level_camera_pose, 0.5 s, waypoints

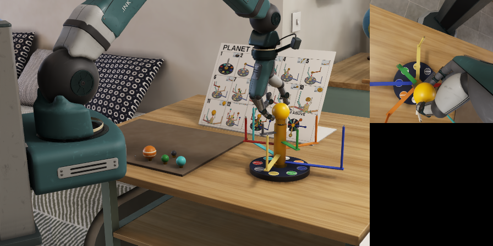R 231 378 1376, 54 80 27, -71 60 -36, 25, tips 15 19 124, 15 74 126, 6 44 74. Base. Camera 1372, -1 29 96, 100 3 0
R558594594554580527429560464025t500500500i500500500m500500500 B500500500

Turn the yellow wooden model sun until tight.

R558594594556580522426560472009t501514498i502484497m500500494
